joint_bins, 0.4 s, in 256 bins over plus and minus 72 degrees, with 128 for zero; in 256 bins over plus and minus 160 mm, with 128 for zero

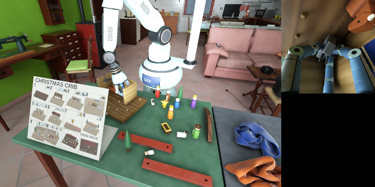R joints 23 37 131 30 25 132, 284 -78 59, -15 25 -96, -99 5 16, 14, tips 0 -22 147, 7 9 144, -7 9 143. Torso joints 311. Base. Camera 899 433 559, -71 -45 -54, -54 84 0

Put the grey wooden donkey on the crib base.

128 128 128 128 128 128 25 128 117 132 133 135 131 123 135 131 128 128 128 128
